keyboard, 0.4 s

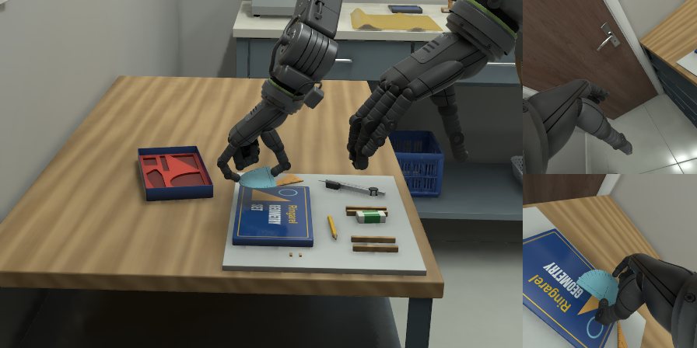R 0 436 1212, 14 99 1, -99 14 -10, 29, tips 13 11 91, 13 69 92, 5 38 54, -9 35 48, -18 35 43. L 143 250 779, 0 100 0, 99 0 12, 81, tips 13 10 103, 18 -89 104, 3 -90 105, -11 -90 102, -24 -88 86. Base. Camera 486, 1 33 94, 100 -2 0

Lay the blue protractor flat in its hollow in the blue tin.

R> a66 f3 w59 q3 l3 x15
